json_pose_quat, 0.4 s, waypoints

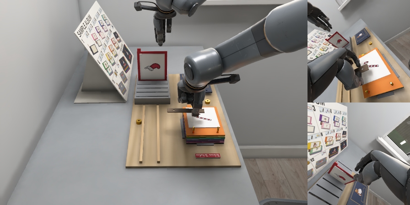R 648 -212 202, 0 -5 -100, 14 -99 5, 9, tips 17 34 124, 25 60 125, 6 60 125, -13 40 66. L 527 52 82, 0 0 -100, -26 97 0, 6, tips 17 -30 108, 25 -60 109, 6 -45 64, -13 -42 57. Base. Camera 551 816 582, 10 -84 -53, -99 -11 -1
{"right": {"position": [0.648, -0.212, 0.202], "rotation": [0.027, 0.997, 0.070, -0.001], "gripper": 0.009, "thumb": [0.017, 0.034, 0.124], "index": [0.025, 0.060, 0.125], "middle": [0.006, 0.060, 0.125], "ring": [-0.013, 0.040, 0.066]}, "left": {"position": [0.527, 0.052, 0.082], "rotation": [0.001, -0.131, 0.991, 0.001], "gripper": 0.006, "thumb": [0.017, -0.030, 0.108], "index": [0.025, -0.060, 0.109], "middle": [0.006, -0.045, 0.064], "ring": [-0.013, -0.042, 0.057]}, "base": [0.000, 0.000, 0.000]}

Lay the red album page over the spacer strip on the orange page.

{"right": {"position": [0.670, -0.210, 0.186], "rotation": [0.031, 0.998, 0.055, 0.004], "middle": [0.006, 0.060, 0.124]}, "left": {"position": [0.470, 0.088, 0.073], "rotation": [-0.005, -0.155, 0.988, -0.001], "gripper": 0.000, "thumb": [0.018, -0.042, 0.103], "index": [0.024, -0.049, 0.103]}, "base": [0.000, 0.000, -0.001]}
